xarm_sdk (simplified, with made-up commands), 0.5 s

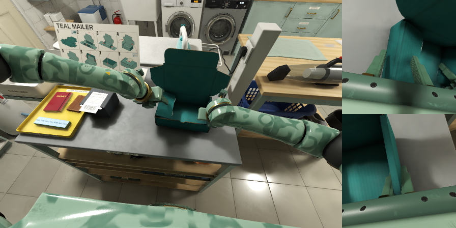R 505 -119 19, 52 -2 -85, -6 -100 -1, 9. L 523 102 73, 43 -33 -84, -7 -94 34, 51. Base. Head 6 53. Camera 130 9 526, 60 7 -80, 11 -99 0
right.set_servo_cartesian([505.0, -119.4, 19.5, -179.6, -31.5, -3.4])
right.set_gripper_position(72)
left.set_servo_cartesian([522.9, 102.3, 73.1, 158.1, -25.0, 5.6])
left.set_gripper_position(398)
base.move(0.0, 0.0, 0.0)
head.move(6.4, 53.3)

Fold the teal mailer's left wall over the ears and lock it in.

right.set_servo_cartesian([505.1, -120.6, 7.2, -179.5, -32.8, -3.4])
right.set_gripper_position(64)
left.set_servo_cartesian([523.8, 98.6, 49.3, 179.5, -32.7, -3.6])
left.set_gripper_position(262)
